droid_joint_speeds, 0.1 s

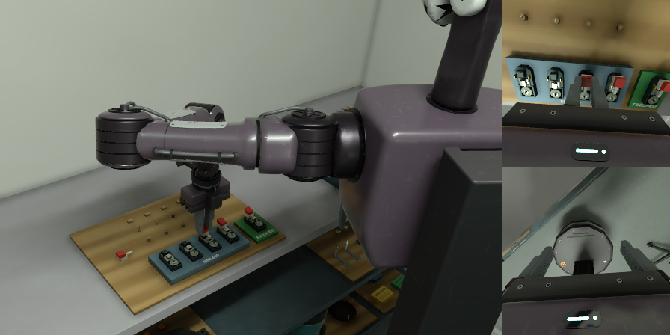R joints -4 2 -29 115 -1 -110 29, 369 -58 41, 0 0 -100, 0 -100 0, 110. L joints 76 83 -96 119 -73 -11 -24, 346 361 64, 0 0 -100, 53 -85 0, 15. Torso joints 747. Base. Camera -682 472 888, 83 -17 -53, -15 -99 8

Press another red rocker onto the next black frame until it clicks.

[0.00, 0.00, 0.00, 0.00, 0.00, 0.00, 0.00, 0.00, -0.03, -0.02, -0.02, -0.04, 0.04, -0.02, -0.03, 0.92, 0.000, 0.000, 0.000, 0.00]
